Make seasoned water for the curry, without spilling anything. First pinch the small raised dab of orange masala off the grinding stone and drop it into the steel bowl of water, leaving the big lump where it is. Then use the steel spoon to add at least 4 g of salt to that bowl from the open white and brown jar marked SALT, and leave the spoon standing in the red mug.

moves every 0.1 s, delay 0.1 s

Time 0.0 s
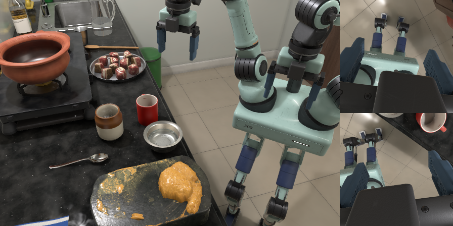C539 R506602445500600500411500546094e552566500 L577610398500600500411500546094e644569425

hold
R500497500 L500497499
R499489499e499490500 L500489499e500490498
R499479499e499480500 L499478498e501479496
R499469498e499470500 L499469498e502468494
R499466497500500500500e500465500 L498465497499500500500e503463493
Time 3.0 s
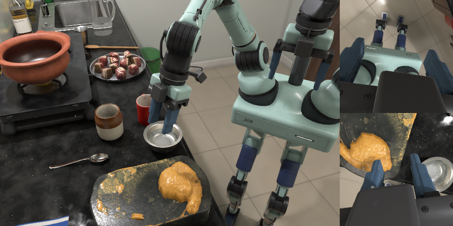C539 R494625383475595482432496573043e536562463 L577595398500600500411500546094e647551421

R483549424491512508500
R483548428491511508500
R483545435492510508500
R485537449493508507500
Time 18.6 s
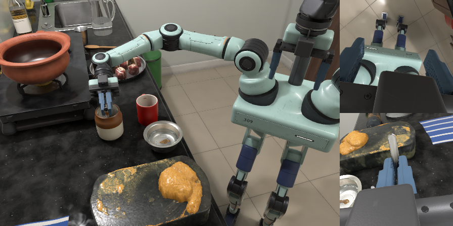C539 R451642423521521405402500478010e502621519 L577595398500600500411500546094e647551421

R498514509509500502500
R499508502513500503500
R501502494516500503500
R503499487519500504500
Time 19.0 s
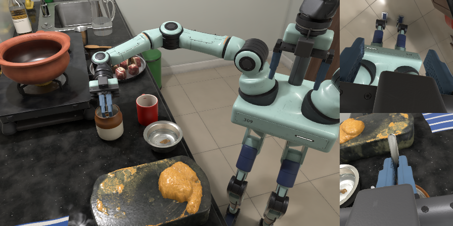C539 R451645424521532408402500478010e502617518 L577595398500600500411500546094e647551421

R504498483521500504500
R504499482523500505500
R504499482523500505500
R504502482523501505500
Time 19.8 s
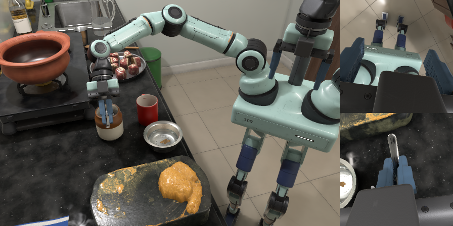C539 R453646415516571431402500478010e502598503 L577595398500600500411500546094e647551421

R502510488524500505500
R501512491524500505500
R501513494524500506500
R500512497525500506500
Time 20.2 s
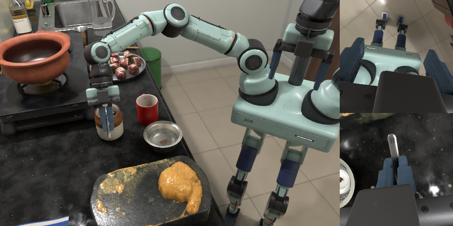C539 R454650411511588454402501478010e504593487 L577595398500600500411500546094e647551421

R500509499525500506500
R499504501524501506500
R500501502523501505500
R500498502519501505500
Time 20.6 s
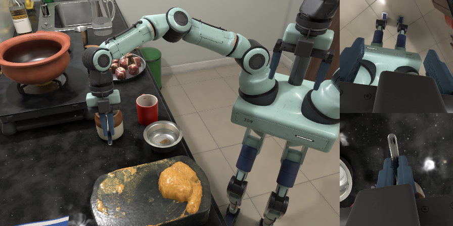C539 R454653411505597477402500478010e505592476 L577595398500600500411500546094e647551421

R500498502514500503500
R500498502509500502500
hold
hold
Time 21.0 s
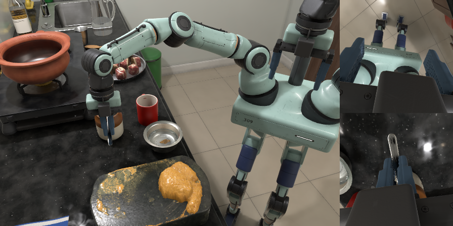C539 R454652411502599490402500479010e506593470 L577595398500600500411500546094e647551421

hold
hold
hold
hold
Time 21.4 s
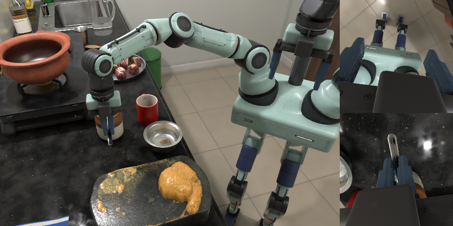C539 R454652411502600490402500479010e506593469 L577595398500600500411500546094e647551421

hold
hold
hold
hold
hold
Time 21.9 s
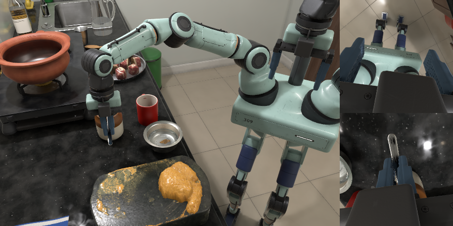C539 R454652411502599490402500479010e506593469 L577595398500600500411500546094e647551421

R505500499500498500500
R511500498499495500500
R524501497499491500500
R536502496499487500500e506480519
R549503496499482499500e509476522
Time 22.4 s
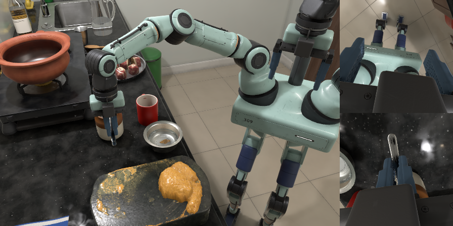C539 R458652411503599490404500473010e507591471 L577595398500600500411500546094e647551421

R558504496499479499500e511474522
R564505497499476499500e513473520
R567506498499475499500e514474517
R567507499499474499500e514476515
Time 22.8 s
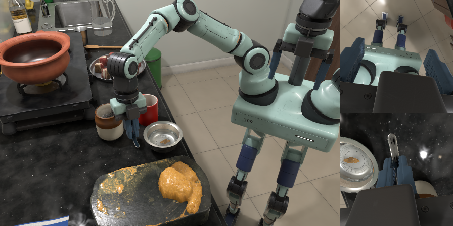C539 R477654409506599489414500450010e511581479 L577595398500600500411500546094e647551421

R567507500499474499500e514479512
R566507502500475499500
R565508501500476499500
R563508498500481499500
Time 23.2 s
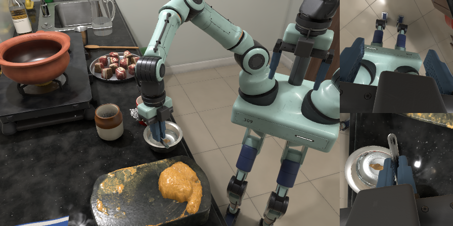C539 R495656410509599490428500431010e514576482 L577595398500600500411500546094e647551421

R560509494500487499500
R553508490500492500500
R544508490
R533506491
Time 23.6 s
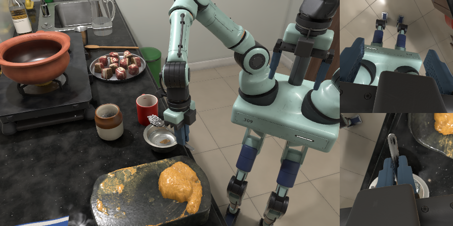C539 R513659408511599492439500421010e518572481 L577595398500600500411500546094e647551421

R522504494
R512502496
R506501498
hold
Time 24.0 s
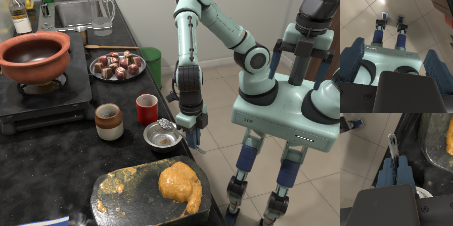C539 R520660406511599492439500420010e519571479 L577595398500600500411500546094e647551421

hold
hold
R502495498496500496500
R504491497492500491500
R505484496488500484500e492505524
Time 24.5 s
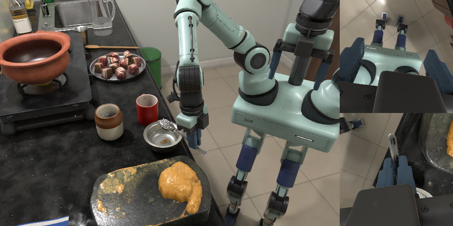C539 R521660406511599491439500420010e519571479 L577595398500600500411500546094e647551421

R505479496484500479500e488511531
R504475497482500475500
R502474498480500474500
R499473500479500474500
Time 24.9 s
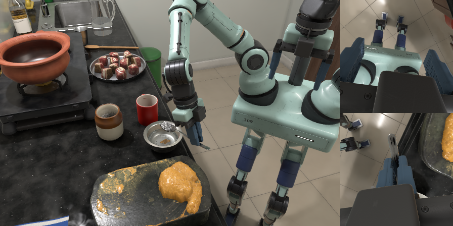C539 R523654404533591475439500420010e515575490 L577595398500600500411500546094e647551421

R496472502479501474500
R493471504479500473500
R491471507479500473500
R488471509479500473500
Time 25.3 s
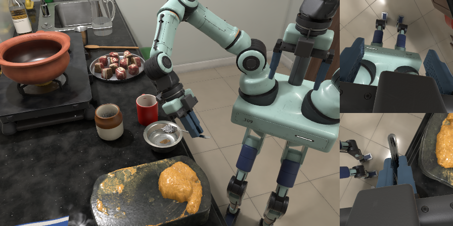C539 R522646405553574459439500421010e510582498 L577595398500600500411500546094e647551421

R485472512479500474500
R482474514479500474500
R480476516479500474500
R478478517479500473500
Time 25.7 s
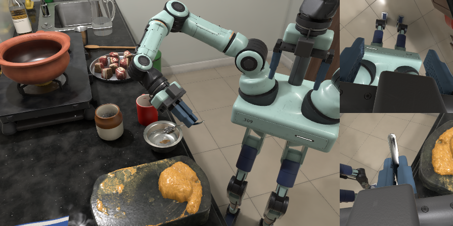C539 R517637408572542445439499421010e503602510 L577595398500600500411500546094e647551421

R476480519480500473500
R476484519481500475500
R477487518483500478500
R482492514487500483500
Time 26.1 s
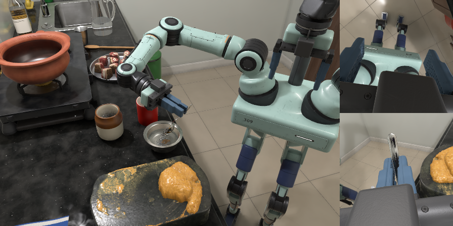C539 R510631414579509439439500421010e501618515 L577595398500600500411500546094e647551421

R487494510490500488500
R493497506
hold
hold
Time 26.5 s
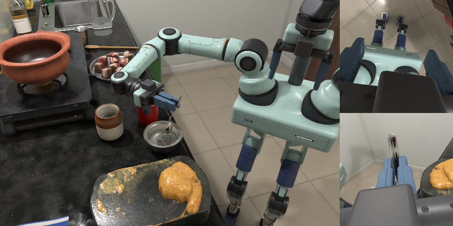C539 R506629417579492439439500421010e500625515 L577595398500600500411500546094e647551421

hold
hold
R498491503501500501500
R496481509502501502500
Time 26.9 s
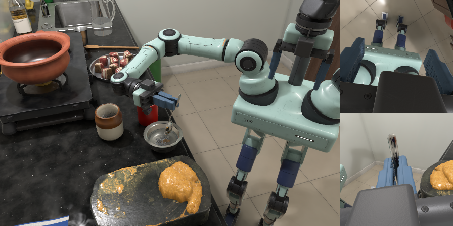C539 R506629417579491439439499421010e500625515 L577595398500600500411500546094e647551421

R489471523504502504500
R483467538506503506500
R476470551507504507500
R472476558507504508500
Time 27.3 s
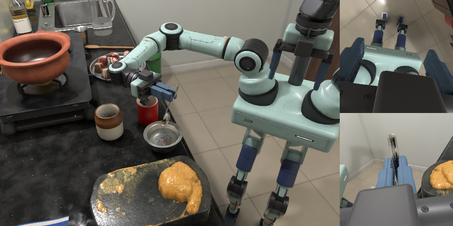C539 R503622423578496438438500422010e502618519 L577595397500600500411500546094e647551421

R471485559507504508500
R473494556506504507500
R479503544505503506500
R486509531503502504500
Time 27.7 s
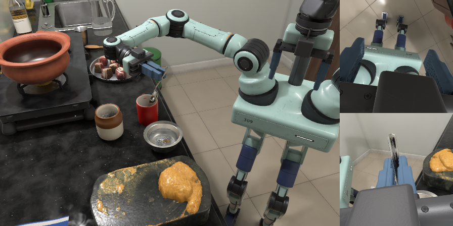C539 R493616442574509434433500425010e508609529 L577595398500600500411500546094e647551421

R492509517
hold
R498503503501500501500
hold
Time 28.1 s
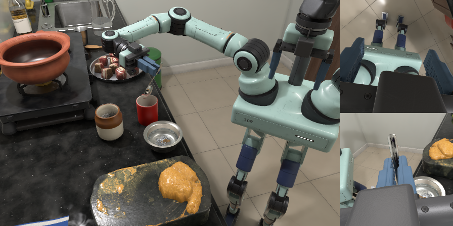C539 R491618448573512433432500426010e509609530 L577595398500600500411500546094e647551421

hold
hold
R500511500
R500523500501500501500
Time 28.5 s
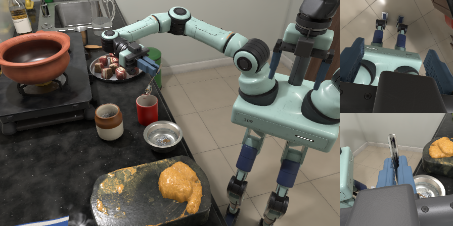C539 R491619448573513433433500426010e509609530 L577595398500600500411500546094e647551421

R500537500502500502500
R500546501503500503500
R500549501504500504500
R500549501505500505500
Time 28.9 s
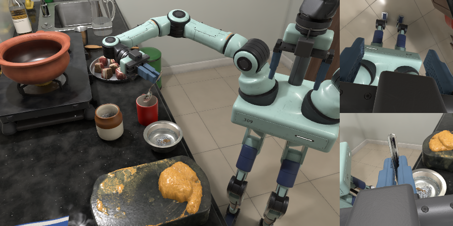C539 R491629448573515433433500426010e508613531 L577595398500600500411500546094e647551421

R500544500505500506500
R500539500505500506500
R500531500504500505500
R500523500504500504500
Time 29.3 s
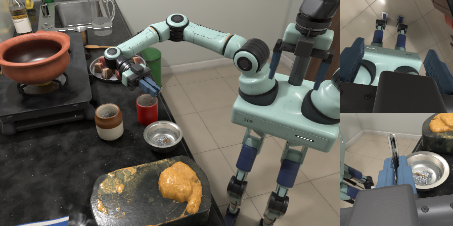C539 R491643448572523434432500426010e508617530 L577595398500600500411500546094e647551421

R500514500
hold
hold
hold
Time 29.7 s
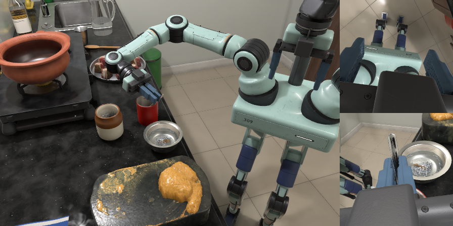C539 R491647448571526435433500426010e508617530 L577595398500600500411500546094e647551421

hold
R500500500500500500532
hold
hold
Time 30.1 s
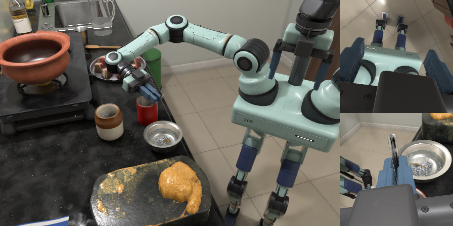C539 R491648448571527435433500426037e508617530 L577595398500600500411500546094e647551421

hold
R500498501
R499487502e502496502
R498472503500500500508e503489502
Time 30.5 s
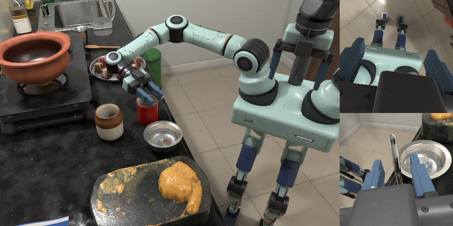C539 R491648448571527435433500426042e508617530 L577595398500600500411500546094e647551421

R500454505
R505441507500500500515
R514434509
R520435510500500500505
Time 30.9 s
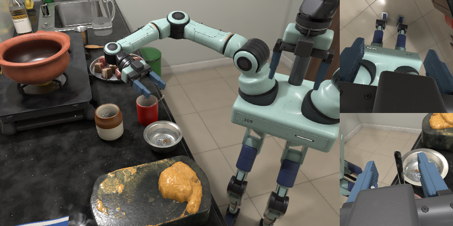C539 R490636449571527435432500426065e509612531 L577595398500600500411500546094e647551421

R521446509
R517460507
R510476504
hold
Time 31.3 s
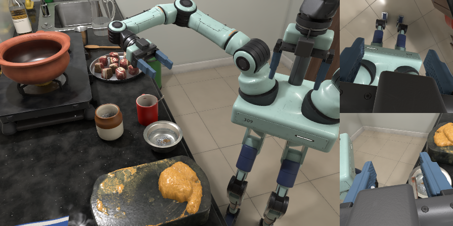C539 R496619452571527435432500426070e515601535 L577595398500600500411500546094e647551421

hold
hold
hold
hold
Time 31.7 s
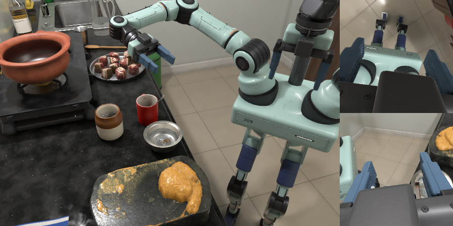C539 R497616453571527435432500426070e516599535 L577595398500600500411500546094e647551421

hold
hold
hold
hold
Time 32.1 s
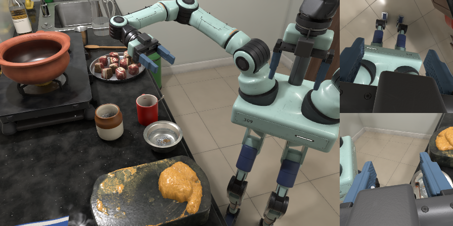C539 R497616453571527435432500426070e516599535 L577595398500600500411500546094e647551421

hold
hold
hold
hold
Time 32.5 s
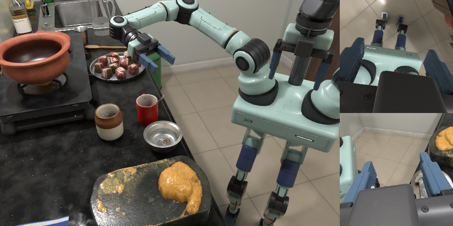C539 R497616453571527435432500426070e516599535 L577595398500600500411500546094e647551421

hold
hold
hold
hold
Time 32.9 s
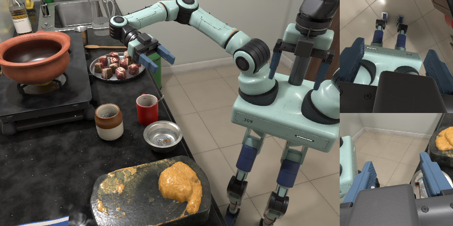C539 R497616453571527435432500426070e516599535 L577595398500600500411500546094e647551421

done
